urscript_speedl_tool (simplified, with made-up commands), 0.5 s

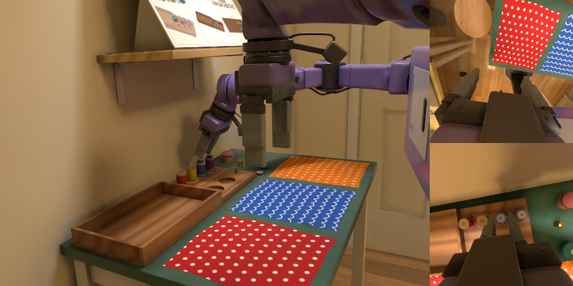R -48 278 1020, -44 86 25, 49 0 87, 30. L 73 141 514, 0 100 0, 49 0 87, 94. Base. Camera 373, -1 24 97, 100 5 0

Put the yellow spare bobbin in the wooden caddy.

right: speedl(in_tool([-0.035, 0.166, -0.008, 0.00, 0.00, 0.00]), a=5)
right: rq_move(173)
left: speedl(in_tool([0.000, 0.000, 0.000, 0.00, 0.00, 0.00]), a=5)
left: rq_move(0)
set_base([0.000, 0.000, 0.000])
